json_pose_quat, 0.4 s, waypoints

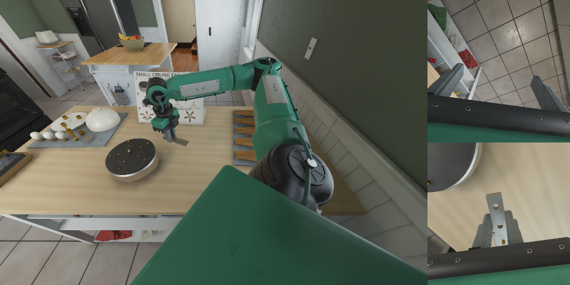R 509 -330 148, 0 0 -100, 22 -97 0, 21. L 480 464 366, 0 0 -100, 0 100 0, 110. Base. Head -55 45. Camera 101 -66 569, 40 -58 -71, -82 -58 0
{"right": {"position": [0.509, -0.330, 0.148], "rotation": [0.001, 0.994, 0.113, 0.001], "gripper": 0.021}, "left": {"position": [0.480, 0.464, 0.366], "rotation": [0.001, 0.000, -1.000, 0.000], "gripper": 0.110}, "base": [0.000, 0.000, 0.000], "head": [-0.957, 0.786]}

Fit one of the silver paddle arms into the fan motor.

{"right": {"position": [0.548, -0.229, 0.148], "rotation": [-0.001, 0.994, 0.111, 0.003], "gripper": 0.000}, "left": {"rotation": [0.000, 0.000, -1.000, 0.000]}, "base": [0.000, -0.001, 0.000]}
